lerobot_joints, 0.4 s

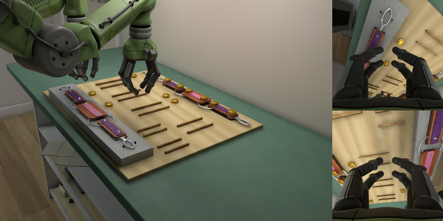R joints -20 -13 50 74 128 142 -27, 445 -51 101, 0 5 -100, -99 13 1, 19, tips 19 -17 146, 18 18 146, -18 18 146, -18 -18 146. L joints -9 -41 59 92 130 139 -14, 358 141 101, 2 -5 -100, 88 48 -1, 19, tips 19 17 147, 18 -17 146, -18 -18 147, -18 17 147. Torso joints 770. Base. Camera -7 -791 442, 54 72 -43, 81 -59 2
{"right_j1.pos": -20.1, "right_j2.pos": -13.2, "right_j3.pos": 49.7, "right_j4.pos": 74.2, "right_j5.pos": 127.5, "right_j6.pos": 141.9, "right_j7.pos": -26.7, "right_grip.pos": 15, "right_thumb_x.pos": 18.5, "right_thumb_y.pos": -17.3, "right_thumb_z.pos": 146.4, "right_index_x.pos": 18.4, "right_index_y.pos": 17.8, "right_index_z.pos": 146.1, "right_middle_x.pos": -18.4, "right_middle_y.pos": 17.8, "right_middle_z.pos": 146.4, "right_ring_x.pos": -18.4, "right_ring_y.pos": -17.7, "right_ring_z.pos": 146.3, "left_j1.pos": -9.1, "left_j2.pos": -41.2, "left_j3.pos": 59.1, "left_j4.pos": 92.3, "left_j5.pos": 129.8, "left_j6.pos": 138.9, "left_j7.pos": -14.2, "left_grip.pos": 15, "left_thumb_x.pos": 18.7, "left_thumb_y.pos": 17.5, "left_thumb_z.pos": 146.7, "left_index_x.pos": 18.4, "left_index_y.pos": -17.3, "left_index_z.pos": 146.5, "left_middle_x.pos": -18.4, "left_middle_y.pos": -17.6, "left_middle_z.pos": 146.7, "left_ring_x.pos": -18.4, "left_ring_y.pos": 17.5, "left_ring_z.pos": 146.8, "t1.pos": 770.0, "forward.pos": 0.0, "left.pos": 0.0, "turn_left.pos": 0.0}

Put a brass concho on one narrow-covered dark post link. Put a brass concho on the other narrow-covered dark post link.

{"right_j1.pos": -21.1, "right_j2.pos": 11.9, "right_j3.pos": 32.2, "right_j4.pos": 60.3, "right_j5.pos": 140.1, "right_j6.pos": 126.6, "right_j7.pos": -10.7, "right_grip.pos": 15, "right_thumb_x.pos": 18.5, "right_thumb_y.pos": -17.4, "right_thumb_z.pos": 146.4, "right_index_x.pos": 18.4, "right_index_y.pos": 18.0, "right_index_z.pos": 146.0, "right_middle_x.pos": -18.4, "right_middle_y.pos": 18.0, "right_middle_z.pos": 146.3, "right_ring_x.pos": -18.4, "right_ring_y.pos": -17.8, "right_ring_z.pos": 146.2, "left_j1.pos": -5.6, "left_j2.pos": -33.6, "left_j3.pos": 51.3, "left_j4.pos": 92.3, "left_j5.pos": 133.5, "left_j6.pos": 134.5, "left_j7.pos": 3.8, "left_grip.pos": 15, "left_thumb_x.pos": 18.7, "left_thumb_y.pos": 17.5, "left_thumb_z.pos": 146.7, "left_index_x.pos": 18.4, "left_index_y.pos": -17.1, "left_index_z.pos": 146.4, "left_middle_x.pos": -18.4, "left_middle_y.pos": -17.7, "left_middle_z.pos": 146.6, "left_ring_x.pos": -18.4, "left_ring_y.pos": 17.2, "left_ring_z.pos": 146.8, "t1.pos": 770.0, "forward.pos": -0.1, "left.pos": 0.0, "turn_left.pos": 0.0}
